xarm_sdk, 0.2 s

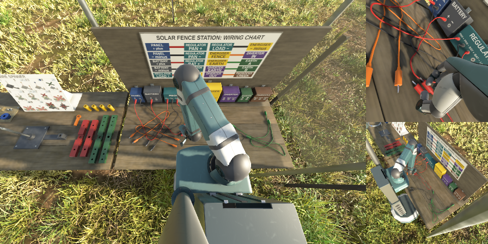R 330 172 21, -2 -2 -100, 86 51 -3, 7, tips 17 30 106, 18 62 108, 6 43 75. Base. Head 0 64. Camera 3 174 899, 44 0 -90, 0 -100 0
arm.set_servo_cartesian([329.8, 171.6, 20.6, -178.1, 0.6, 120.6])
arm.set_gripper_position(65)
arm.move_thumb(17.1, 30.2, 106.1)
arm.move_index(18.3, 61.7, 107.7)
arm.move_middle(6.2, 43.4, 74.6)
base.move(0.0, 0.0, 0.0)
head.move(0.1, 63.9)

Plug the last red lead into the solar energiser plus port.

arm.set_servo_cartesian([329.6, 172.9, 7.8, -179.6, -0.4, 119.7])
arm.set_gripper_position(28)
arm.move_thumb(17.1, 32.6, 106.2)
arm.move_index(18.2, 56.7, 107.6)
arm.move_middle(6.2, 43.5, 74.2)
